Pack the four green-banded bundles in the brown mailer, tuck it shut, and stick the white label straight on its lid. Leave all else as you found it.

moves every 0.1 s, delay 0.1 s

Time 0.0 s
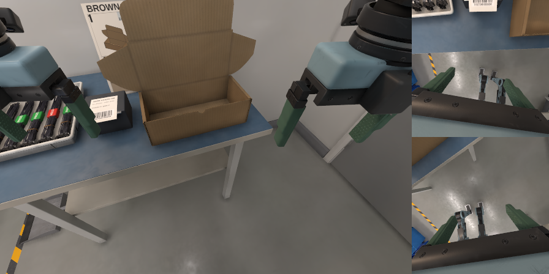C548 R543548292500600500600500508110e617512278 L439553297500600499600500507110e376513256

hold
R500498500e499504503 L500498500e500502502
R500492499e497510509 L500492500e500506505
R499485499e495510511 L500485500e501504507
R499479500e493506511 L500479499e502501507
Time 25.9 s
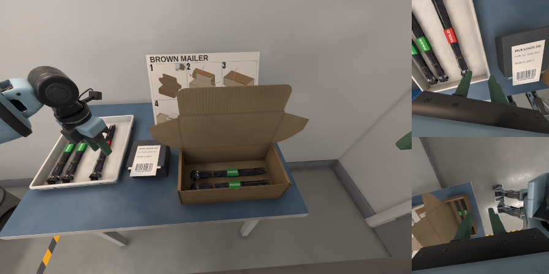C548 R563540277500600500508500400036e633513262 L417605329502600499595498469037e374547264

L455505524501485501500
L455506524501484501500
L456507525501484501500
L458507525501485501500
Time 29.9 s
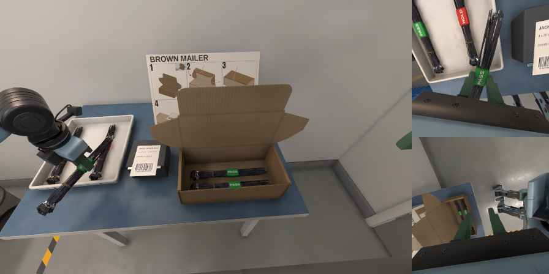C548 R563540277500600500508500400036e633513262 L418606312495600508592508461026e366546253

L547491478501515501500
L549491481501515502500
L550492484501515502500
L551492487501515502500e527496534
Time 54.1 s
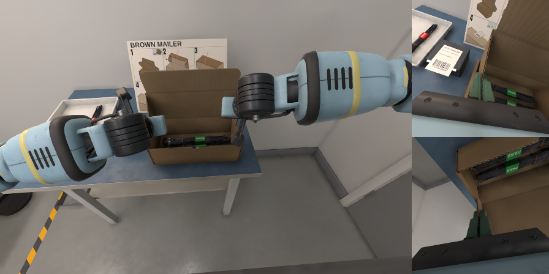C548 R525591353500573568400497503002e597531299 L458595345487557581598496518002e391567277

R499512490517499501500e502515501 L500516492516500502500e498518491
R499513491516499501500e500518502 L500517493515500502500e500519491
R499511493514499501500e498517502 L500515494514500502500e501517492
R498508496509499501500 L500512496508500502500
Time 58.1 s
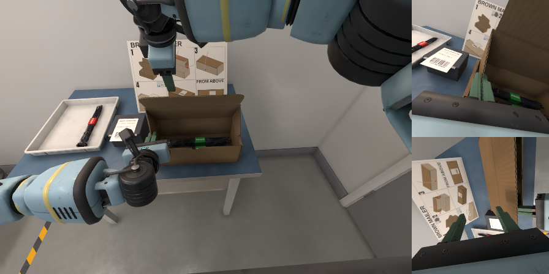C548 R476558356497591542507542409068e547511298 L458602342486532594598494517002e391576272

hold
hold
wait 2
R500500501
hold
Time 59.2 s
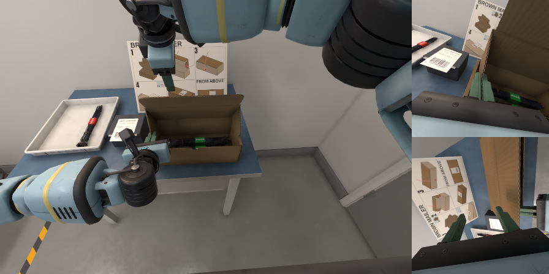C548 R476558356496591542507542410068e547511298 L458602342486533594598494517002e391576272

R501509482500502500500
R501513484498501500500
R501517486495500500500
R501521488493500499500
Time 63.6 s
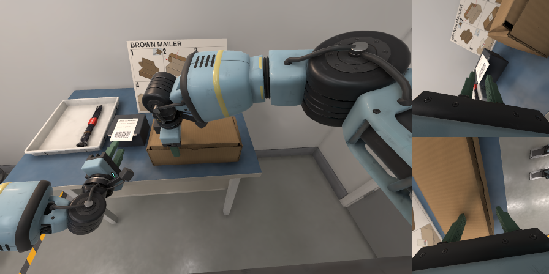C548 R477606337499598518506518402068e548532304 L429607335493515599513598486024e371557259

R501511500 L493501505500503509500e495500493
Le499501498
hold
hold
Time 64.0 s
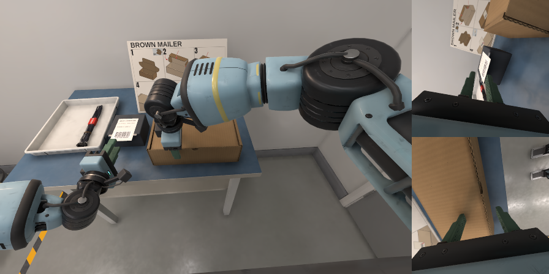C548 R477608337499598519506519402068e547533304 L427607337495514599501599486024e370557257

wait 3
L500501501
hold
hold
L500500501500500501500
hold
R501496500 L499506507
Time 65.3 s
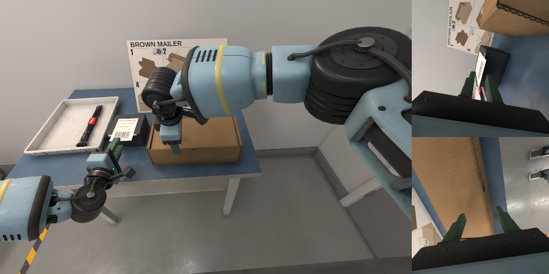C548 R480600338499599517506517402057e552529304 L426613344495514599500599486024e374560261

R530494520498500500500 L500501511
R529494520498500500489 L500500505500499500476e503497505
R529494519498500500500
R529495519498500499489 L500497498
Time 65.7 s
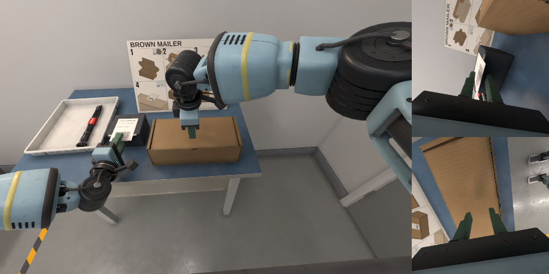C548 R492597347499599514506514401034e561529305 L426613349494514599501599487012e375560263

R529495519498500499500e514498500 L500492496
R529495519498500500488e514498500 L502483493
R529493520498500500500 L504465492
R529494519498500500489 L515461494499500500500
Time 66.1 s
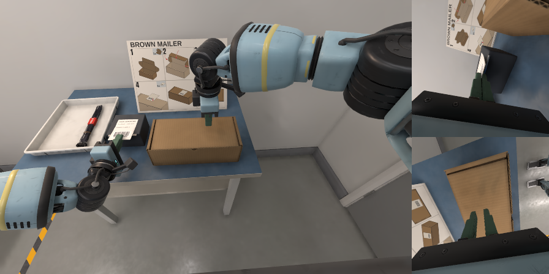C548 R505595356499599511506511401011e567529305 L427607347494514599501599486000e373556261

R529494519498500500500 L530469497e508487514
R523496515 L542478499499500500500
R511499508 L546482499499500500500
L546486498499500499500e531501530
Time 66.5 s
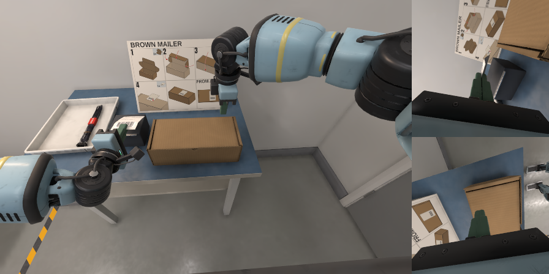C548 R516593363499600509506509401000e571529305 L441594345494515599501599485000e379553270

L546490498499499499500e534501531
L548493499499500500500e538504529
L549496499498500500500e541505527
R500500500 L549499499
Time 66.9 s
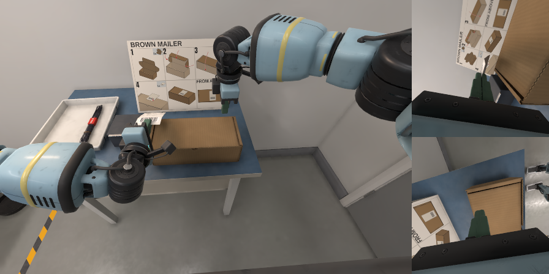C548 R516593363499600509506509401000e570529305 L461590345494517598501599483000e395554283

L549503499499500500500
L548505499499500500500e544510518
L547508499498501500500e544509514
L542509499e540510510
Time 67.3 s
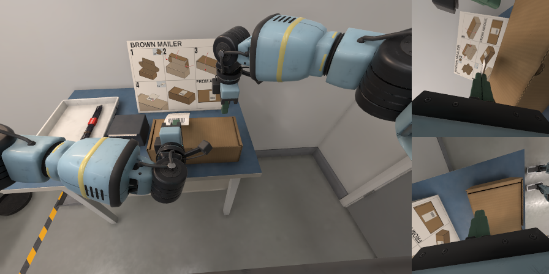C548 R516593363499600509506509401000e570529305 L483591345493519598501598481000e415559291

L535509499499500500500e534510506
L523507499e523507503
L510502500
hold
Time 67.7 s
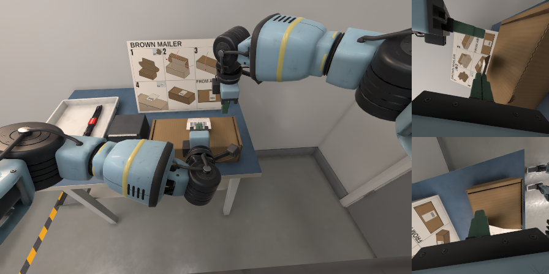C548 R515593363499600509506509401000e570529305 L496595345493521598501598479000e425562293

hold
hold
hold
R481505499 L498508500
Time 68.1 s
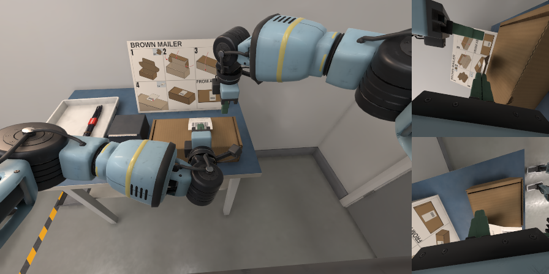C548 R515593363499600509506509401000e570529305 L496595345494521598501598479000e425562293

R462511498 L497516499
R455515497 L497517497
R460515497 L499514496
R472516498 L501511495
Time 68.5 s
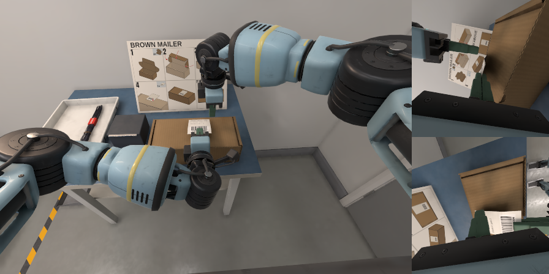C548 R501598362499600509506509401000e555535305 L495601344494521598501598479000e425566292

R483516499 L501507495
R492515500 L500504498
R498513500
R500511500
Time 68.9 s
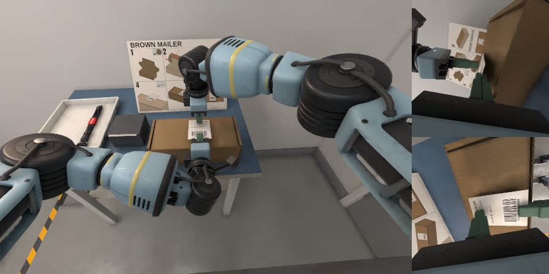C548 R494605362499600509506509401000e549539305 L495603342494521598501598479000e426567292

R500510500
R500508499
L500500500500500500513
hold
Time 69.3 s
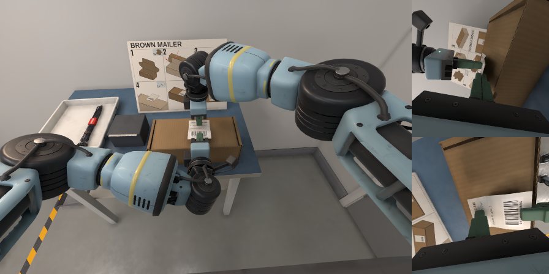C548 R494606362499600509506509401000e549540305 L495604343494521598501598479000e425567292

hold
hold
hold
hold
hold
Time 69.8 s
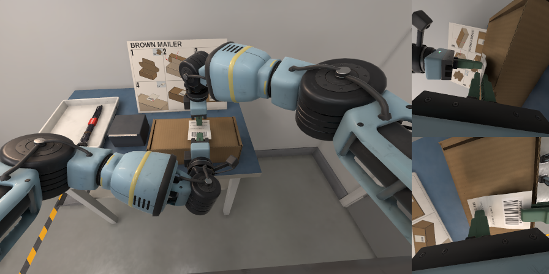C548 R494606362499600509506509401000e549540305 L495603343494521598501598479012e425567292

hold
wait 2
L500500497
R500506500 L500500493
L501500487
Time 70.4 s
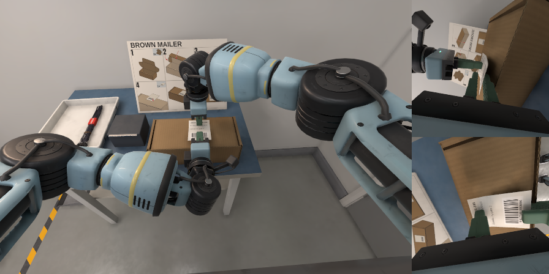C548 R494606362499600509506509401000e549540305 L495603342494520598501598480013e425567292

L499499482500500500507e501500500
L492494478e493496500
R500504499 L481487478500500500517e483493499
R500497500 L469485486e471489497
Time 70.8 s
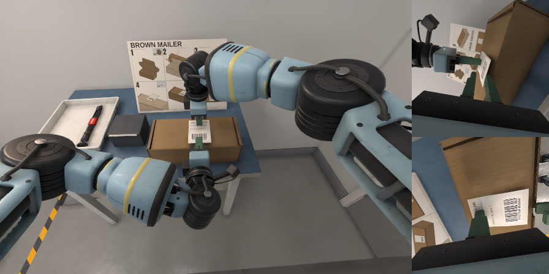C548 R494606362499600509506509401000e549540305 L494602334494521598501598479020e424567292

R500490497 L461484494500500500513e462485494
R500491484 L458484497e458483490
R502498472 L458484496500500500512e457483486
R502508478 L458485496e457483483
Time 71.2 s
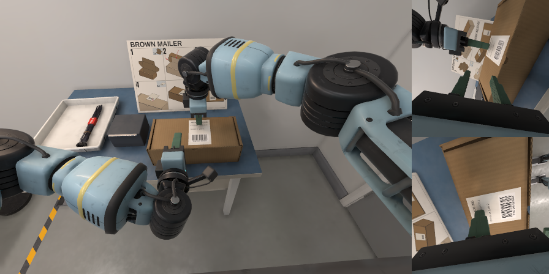C548 R494603359499600509506509401000e552537305 L479595329494521598501598479045e409561288

R501514492 L458485497500499500513e458482480
R500511499 L458485498e458482476
L461486497e461483474
L476493498
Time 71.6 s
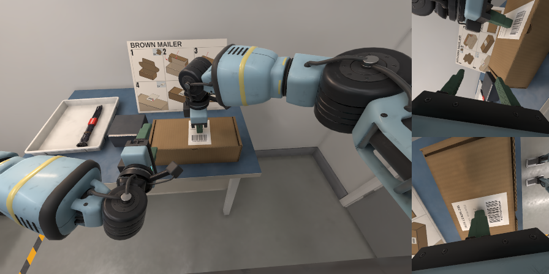C548 R494607353499600509506509401000e557536306 L458587328494521598501598479070e386552276

L492497500
hold
R499504501
R499497501
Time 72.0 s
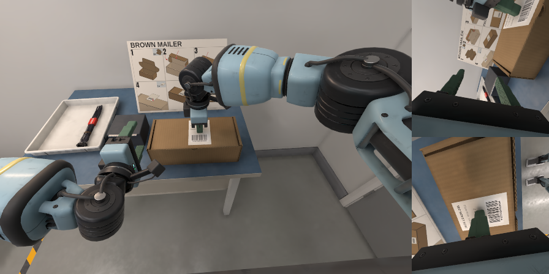C548 R494606353499600509506509401000e556536306 L454586327494521598501598479070e383551275

R500491498 L500501501
R501490483
R501497468e517484499
R501507476
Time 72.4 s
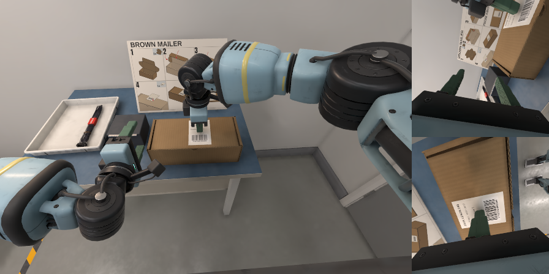C548 R495604350499600509506509401000e559534305 L454586327494521598501598479070e384551274

R501514492
R500511500
R500505500
hold
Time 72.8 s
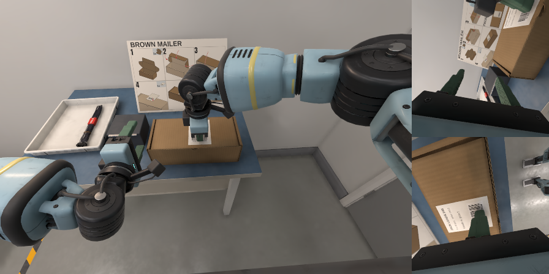C548 R495607344499600509506509401000e561532306 L454585327494521598501598479070e384551275

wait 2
R500493500
R501481500500500500510
R504469500500500500507
R510465498500500500515
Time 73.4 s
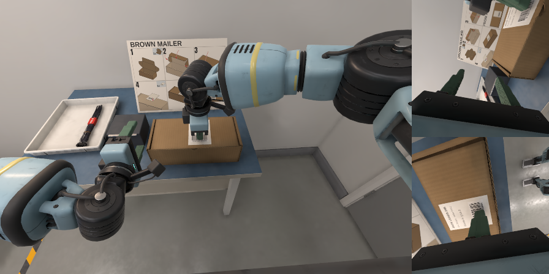C548 R495601343499600509506509401010e563528305 L454586327494521598501598479070e384550274

R522471496
R534479494500500500523
R540483492
R541484491499500500520
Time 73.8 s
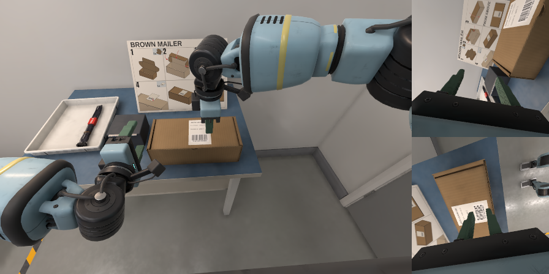C548 R507589341499600509506509401037e577521303 L454586327494521598501598479070e384550274

R541484491e538488488
R541484492500500499519e537489486
R541485492e536490484
R538486492499500500500
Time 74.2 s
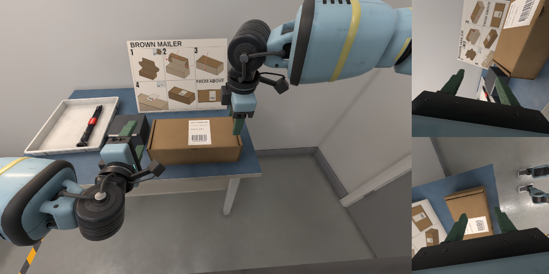C548 R523583338499600509506509401068e590518298 L454586327494521598501598479070e384551275

R523491495
R507497498
hold
hold
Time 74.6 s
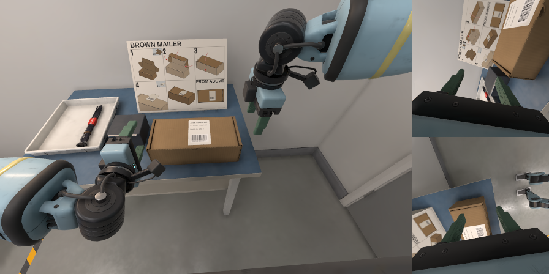C548 R533579336499600509506509401070e600516294 L454586327494521598501598479070e383551275

hold
hold
hold
hold
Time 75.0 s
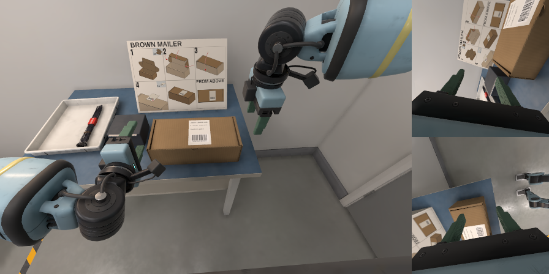C548 R533579336499600509506509401070e600516294 L454586327494521598501598479070e384551275

hold
hold
hold
hold
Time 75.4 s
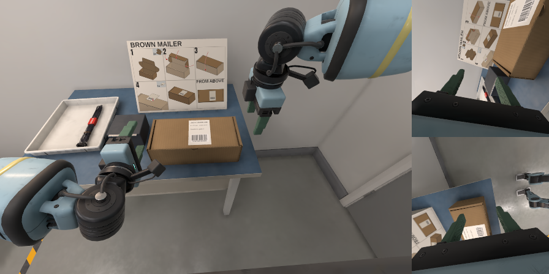C548 R533579336499600509506509401070e600516294 L454586327494521598501598479070e384551275

hold
hold
hold
hold
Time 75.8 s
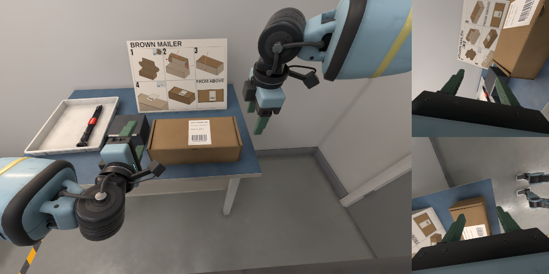C548 R533579336499600509506509401070e600516294 L454586327494521598501598479070e384551275

done
